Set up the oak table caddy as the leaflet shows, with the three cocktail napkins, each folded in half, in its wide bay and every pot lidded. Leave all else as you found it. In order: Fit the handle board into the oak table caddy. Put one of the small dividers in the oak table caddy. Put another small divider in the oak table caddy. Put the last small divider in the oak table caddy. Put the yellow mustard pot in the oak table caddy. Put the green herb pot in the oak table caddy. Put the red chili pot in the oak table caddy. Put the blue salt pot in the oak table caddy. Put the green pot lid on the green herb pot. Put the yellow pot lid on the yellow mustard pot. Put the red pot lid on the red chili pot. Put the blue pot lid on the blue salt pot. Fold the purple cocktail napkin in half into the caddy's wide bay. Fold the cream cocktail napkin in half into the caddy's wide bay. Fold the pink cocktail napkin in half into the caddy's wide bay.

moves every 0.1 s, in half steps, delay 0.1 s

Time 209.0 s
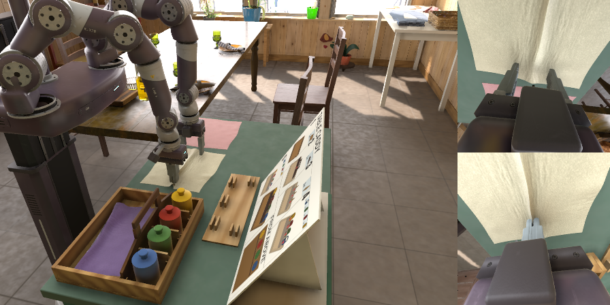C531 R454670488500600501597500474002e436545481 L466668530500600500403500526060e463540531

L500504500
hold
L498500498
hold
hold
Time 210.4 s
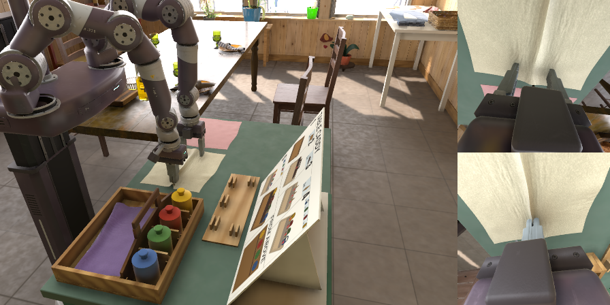C531 R454670488500600501597500474002e436545481 L466669530499600501403499526060e463542531

hold
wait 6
L498504498498500500496
hold
L498504498500500498500
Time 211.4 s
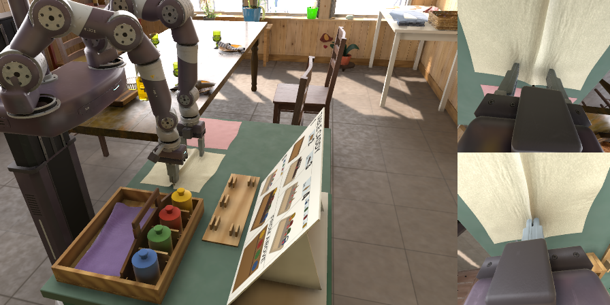C531 R454670488500600501597500474002e436545481 L466669530499600500403499526057e463542531

hold
L498504498500500500496
hold
hold
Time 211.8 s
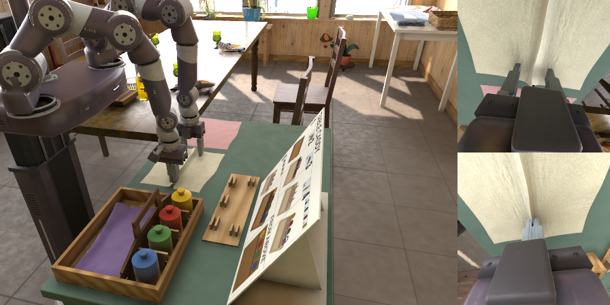C531 R454670488500600501597500474002e436545481 L466669530499600500403499526053e463542531

hold
L500504498500500498495
hold
L500504500500500500496
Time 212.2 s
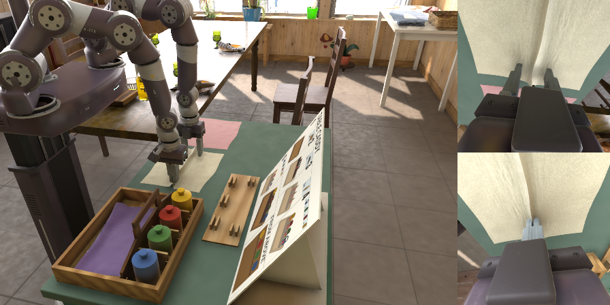C531 R454670488500600501597500474002e436545481 L466669530500600501403500526048e463542531

hold
hold
hold
L500504498500500498496
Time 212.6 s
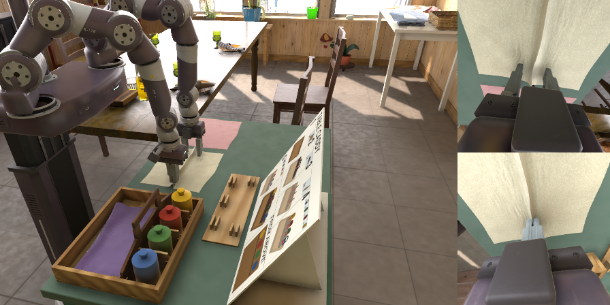C531 R454670488500600501597500474002e436545481 L466669530499600501403499526044e463542531

hold
L500504500500500500495
hold
L500504498498500498496
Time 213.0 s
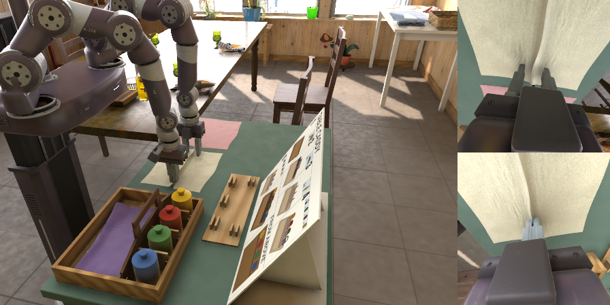C531 R454670488500600501597500474002e436545481 L466669530499600501404499526036e463542531

hold
L500504500500500500497
hold
L500504498500500498497
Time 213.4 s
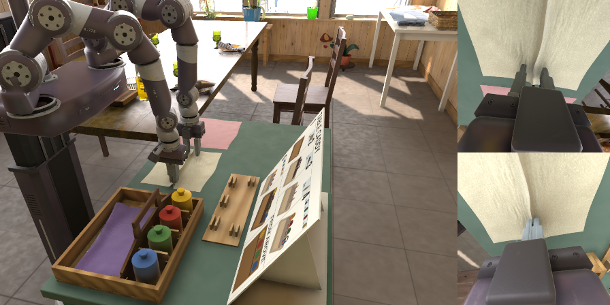C531 R454670488500600501597500474002e436545481 L466669530499600500403499526030e463542531

hold
L500504500500500500496
hold
L500504498500500498496
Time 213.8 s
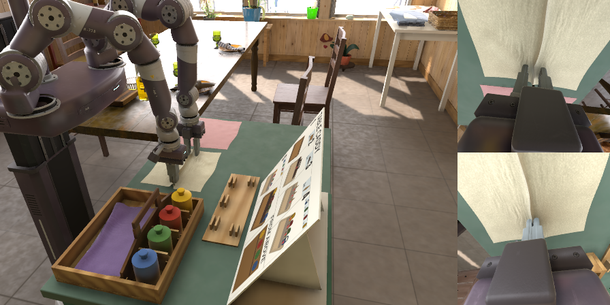C531 R454670488500600501597500474002e436545481 L466669530499600500404499526024e463542531

hold
L500504500500500500495
hold
L500504498500500500496
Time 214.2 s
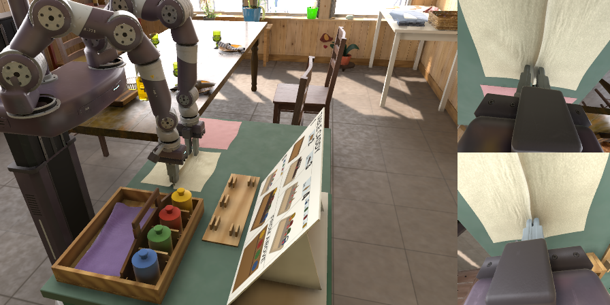C531 R454670488500600501597500474002e436545481 L466669530499600500404499526016e463542531

hold
hold
hold
L498504500500500498494
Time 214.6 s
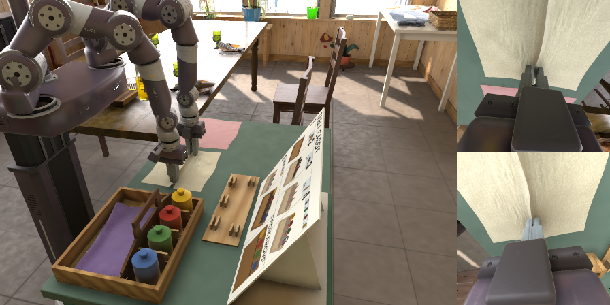C531 R454670488500600501597500474002e436545481 L466669530499600501404499526012e463542531

L498504500500500498494
L500504500500500500495
hold
hold
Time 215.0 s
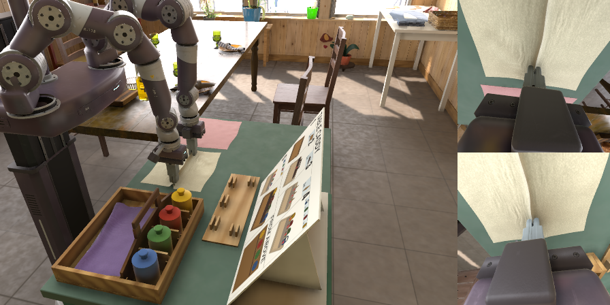C531 R454670488500600501597500474002e436545481 L466669530500600501404500526003e463542531

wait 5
L500506500
hold
hold
R498502498 L500504500
L500502500
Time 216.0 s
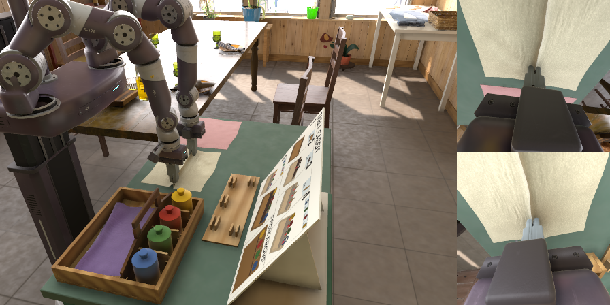C531 R454670488500600501597500474002e436545481 L466669530500600500404500526002e463542531

R498496500 L500498500
R498488498 L500490498
R498476500 L498478498
R498468500 L496468500
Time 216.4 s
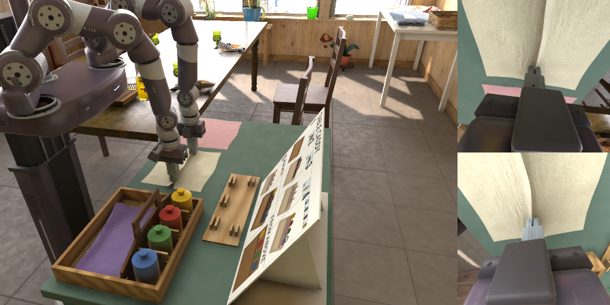C531 R454668487500600501597500474002e435544481 L467668530500600500404500526002e463541531

R496462500498502500500 L494462500
R498460498 L496460498498500500500
R498458498498500500500 L498458498
R498458498 L498458500
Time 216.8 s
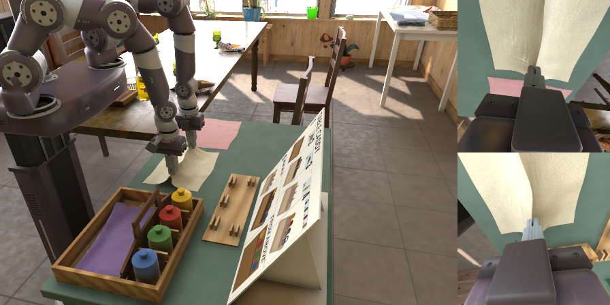C531 R454660487500600500596500474002e433537480 L466660530500600500404500526002e460534532

R498458500 L498458498
R496458500 L496458496
R496458498 L496460496
R496458498 L496458496
